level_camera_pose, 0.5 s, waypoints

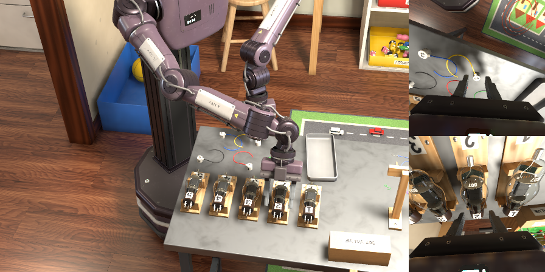R 135 1311 1121, -10 87 -49, 98 0 -20, 55. L 99 1351 1435, 2 97 -26, 100 0 6, 38. Camera 1383, -4 68 73, 100 5 0
R534828530490587451598500480055 L525838609502597474600500506038

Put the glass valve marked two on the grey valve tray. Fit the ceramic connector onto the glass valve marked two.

R534832529490587451598500480055 L524841608
